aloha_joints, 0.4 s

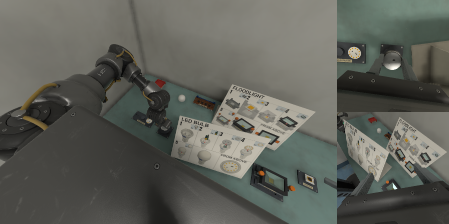R joints -26 71 50 129 -71 16 -123, 395 -418 372, 50 57 -65, 85 -48 23, 110. L joints 77 31 -121 126 -62 -46 -8, 387 209 96, 27 -4 -96, -14 -99 0, 48. Torso joints 870. Base. Head 29 57. Camera 111 33 752, 47 26 -84, 48 -88 0
[1.349, 0.533, -2.108, 2.196, -1.077, -0.803, -0.146, 0.44, -0.457, 1.235, 0.864, 2.247, -1.236, 0.282, -2.140, 1.00, 0.870, 0.000, 0.000, 0.000, 0.500, 1.001]

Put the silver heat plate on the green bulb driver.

[1.340, 0.534, -2.107, 2.186, -1.068, -0.807, -0.160, 0.41, -0.457, 1.235, 0.864, 2.247, -1.236, 0.282, -2.140, 1.00, 0.870, 0.000, 0.000, 0.000, 0.499, 1.000]
